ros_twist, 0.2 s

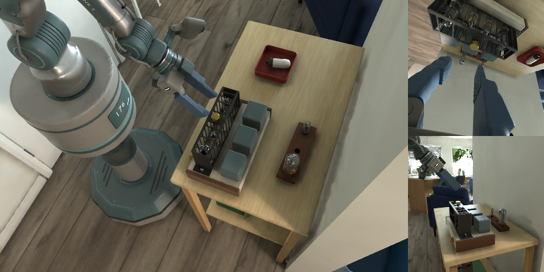R 502 -33 253, 66 -5 -75, 7 100 0, 49. Camera 687 -519 1038, -20 41 -89, 97 22 -11

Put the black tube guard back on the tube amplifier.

twist: {linear: {x: -0.035, y: -0.004, z: 0.152}, angular: {x: 0.00, y: 0.00, z: 0.00}}
gripper: {position: 0.069}
